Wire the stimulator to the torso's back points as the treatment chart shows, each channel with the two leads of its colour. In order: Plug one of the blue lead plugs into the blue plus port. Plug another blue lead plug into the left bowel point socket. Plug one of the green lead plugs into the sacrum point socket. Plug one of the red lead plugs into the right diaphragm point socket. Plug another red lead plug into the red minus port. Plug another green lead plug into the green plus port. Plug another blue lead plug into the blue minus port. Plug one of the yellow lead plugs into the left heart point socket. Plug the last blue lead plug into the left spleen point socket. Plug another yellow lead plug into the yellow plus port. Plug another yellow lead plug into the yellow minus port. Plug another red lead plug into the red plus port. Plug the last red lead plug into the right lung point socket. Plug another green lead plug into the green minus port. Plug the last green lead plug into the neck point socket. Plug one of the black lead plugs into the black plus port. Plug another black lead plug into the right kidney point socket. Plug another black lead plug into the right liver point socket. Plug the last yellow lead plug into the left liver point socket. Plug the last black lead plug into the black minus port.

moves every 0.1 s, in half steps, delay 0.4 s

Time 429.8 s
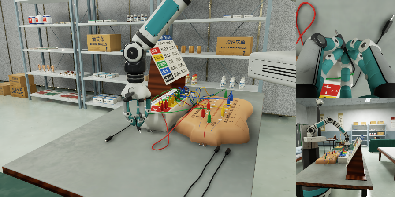C515 R483574456500600500458500591014t500478647i514496647m507509647r493509647l488496648e560445443

R509444603502482501500t500515491i477507485m486480484r515480484l525508483
R518452608502480501500t500523483i466511472m479471471r522470470l536512469
R525456608501480498500t500524483i465511469m478471468r521471468l536513466
R537464607501480498500t500521485
R549474604500480500500
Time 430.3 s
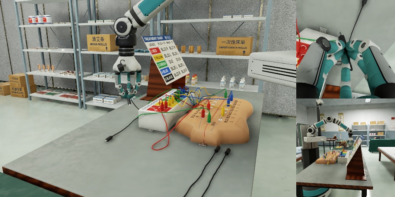C515 R478553481499600500447500585000t500489643i510496645m505504645r497505644l493496646e564442452

R563482597500482500500
R574490593502482501500i465511467
R578494592503480500500
R579496590501480498500
R579496590500480500500
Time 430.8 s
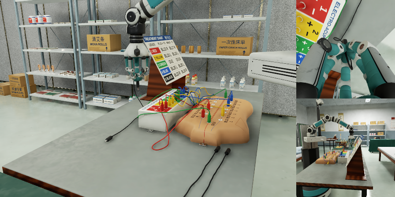C515 R489546507500600499433501574000t500490643i509497646m505504645r497504644l493496646e571440464

R581496587500480500500
R589500580501482498500
R596506573503482500500
R602512562502480501500
R601518554500480500500
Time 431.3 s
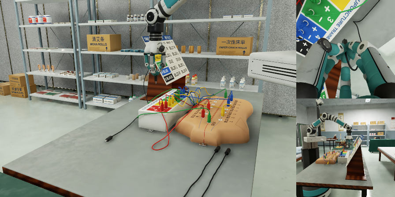C515 R510546533500600499420500560000t500490643i509497646m505504645r497504644l493496646e581437475

R582534541501482498500
R560548528501482498500
R533550514501486498500
R512540504500492500500
R504522498500496500500
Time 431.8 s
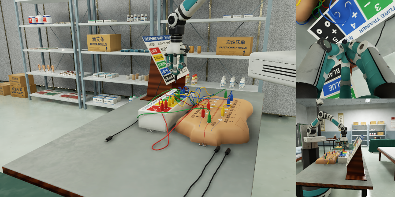C515 R537553550500600500410500543000t500490643i509497646m505504645r497504644l493496646e591434483

hold
hold
hold
R501498498
hold
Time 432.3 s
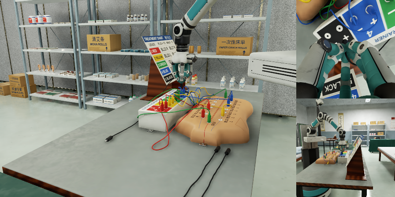C515 R539560551500600500407500538000t500490643i509497646m505504645r497504644l493496646e591438486

R507498495
R512498492
R515498491
R516500490
R516502490
R516504490
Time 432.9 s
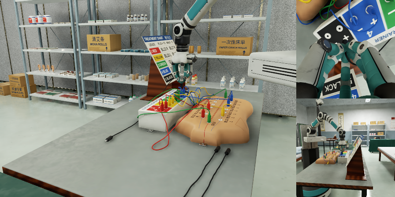C515 R540560551500600500407500538000t500490643i509497646m505504645r497504644l493496646e591437486

R515504491
R516506490
R513504493
hold
hold
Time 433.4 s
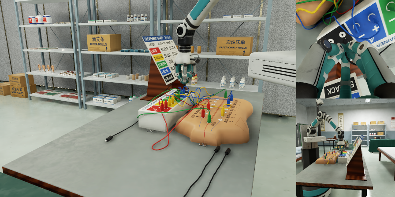C515 R543561548500600500407500538000t500491643i509497645m505504645r497504644l494496646e593435485

hold
hold
R503498503
R505498504
R503500503
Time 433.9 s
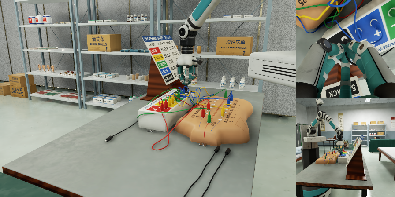C515 R545562547500600500407500538000t500491643i509497645m505504645r497504644l494496645e593435485

R502500501
R502502501
R502504501
R502508501
R501510498
R501506498
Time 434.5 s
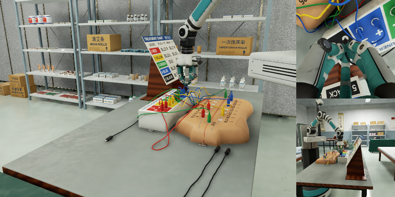C515 R545563548500600500407500538000t500491643i509497645m505504645r497504644l494496645e593436486

hold
hold
R502502501
R502506501
R501512498
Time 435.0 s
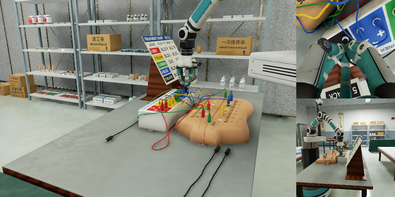C515 R545565549500600500407500538000t500491643i509497645m505504645r497504644l494496645e593437487

R501516498
R503518500
hold
hold
R503508497t500517488i470510473m480476473r518476474l531512471
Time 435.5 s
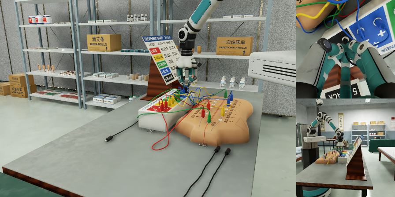C515 R545567549500600500407500538000t500491643i509497645m505504645r497504644l494496645e592438487

R503506497t500506495i484505487m490489487r508489488l515507486
Rt500494502i503499499m502506499r496506500l495500498
R504498498t500489504i511497502m507513502r491513503l487498501
R503474497t500488505i512496503m507513503r491513504l485497502
R499446494m505508502r494509502l490498502
R483424476502510501500t500498501i504499501m502503501r498504501l496499501
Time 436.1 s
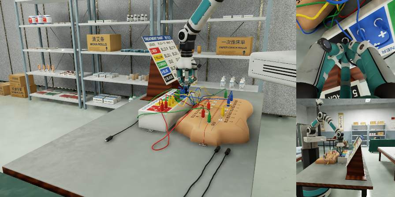C515 R545567549500600500407500538000t500490643i509497645m505505644r497504644l493496645e592438487

R464422455500520500500
R443446433500528500500
R428476418500536500500i499500500
R421492407500538500500
R421498407499538502500
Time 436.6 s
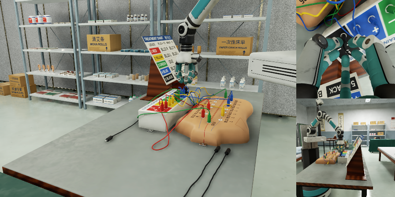C515 R541553544500600500411500545026t500478647i520494647m512517646r488517647l480494646e594430481

R421498407499538502500
R421498407499538502500
R421498407499538502500
R422498408499538502500
R420496409499538502500
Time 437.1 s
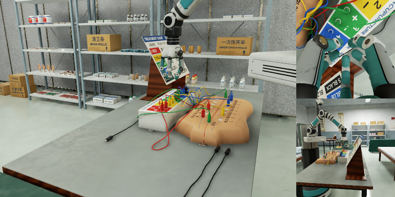C515 R519550520500600501432500573026t500479647i520494647m512517646r488517647l480494646e585428469

R421498407500538500500
R421498407500538500500
R421498407499538502500
R422504408499538502500
R424514410499538502500
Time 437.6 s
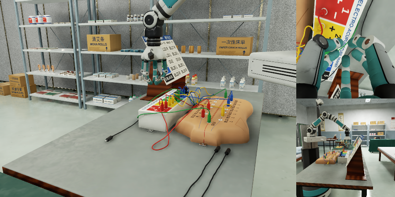C515 R496550494500600501462500593026t500479647i520494647m512517646r488517647l480494646e574432458

R430538418499538502500
R438564427499538502500
R450588441500538503500
R461598453500538503500
R471592463499538502500
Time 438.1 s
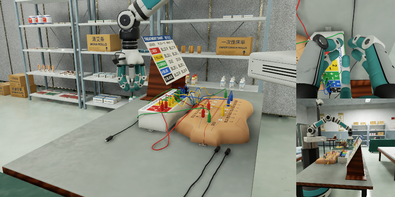C515 R475555470501600500498500600026t500479647i520494647m512517646r488517647l480494646e562444448

R477578471499536502500
R483558476500528503500
R490540484500518503500
R496520492
hold
